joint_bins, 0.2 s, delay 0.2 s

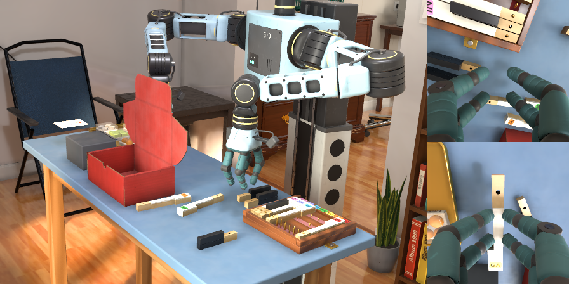R joints 93 41 -107 115 -95 75 151, 403 -119 70, 0 0 -100, -23 97 0, 7, tips 19 -11 130, 19 12 131, -19 12 131, -19 -11 131. L joints 108 90 -120 126 -97 80 64, 359 356 89, 0 0 -100, 89 46 0, 21, tips 19 19 131, 19 -18 131, -19 -19 131, -19 19 131. Torso joints 681. Base. Camera 975 1488 595, -41 -86 -31, -91 42 3

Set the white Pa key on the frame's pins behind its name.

128 128 128 128 128 128 128 0 128 128 129 128 128 128 128 128 128 128 128 128 131 106 120 120 132 118 212 48 128 128 128 128 128 128 128 128 128 128 128 128 129 128 128 128
